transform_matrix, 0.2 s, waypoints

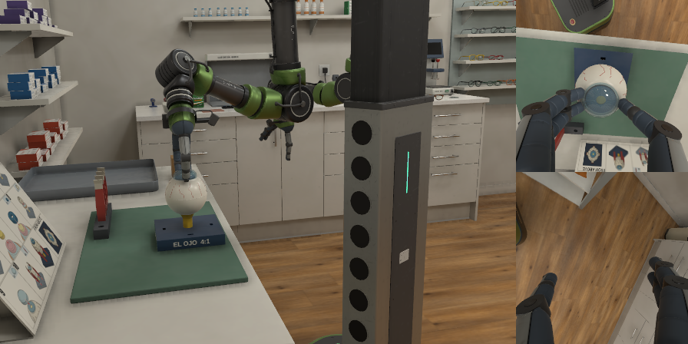R 538 -222 59, 42 0 -91, 91 0 42, 126, tips 0 -75 146, 12 74 147, -12 74 147. L 63 545 173, 0 0 -100, -86 50 0, 46, tips 0 31 145, 12 -32 147, -12 -32 147. Base. Camera -913 1221 448, 71 -66 -23, -68 -73 -2
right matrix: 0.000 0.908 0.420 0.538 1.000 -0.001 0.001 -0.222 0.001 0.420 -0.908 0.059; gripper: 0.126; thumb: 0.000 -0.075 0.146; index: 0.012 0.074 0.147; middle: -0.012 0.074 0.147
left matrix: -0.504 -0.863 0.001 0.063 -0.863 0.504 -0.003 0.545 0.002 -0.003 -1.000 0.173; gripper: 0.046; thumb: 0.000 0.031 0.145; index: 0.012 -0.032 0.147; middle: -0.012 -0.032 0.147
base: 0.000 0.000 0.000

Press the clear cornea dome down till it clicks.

right matrix: 0.000 0.907 0.420 0.538 1.000 -0.001 0.001 -0.222 0.001 0.420 -0.907 0.059
left matrix: -0.505 -0.863 0.001 0.062 -0.863 0.505 -0.001 0.545 0.001 -0.002 -1.000 0.174; gripper: 0.047; thumb: 0.000 0.032 0.145; index: 0.012 -0.034 0.147; middle: -0.012 -0.034 0.147
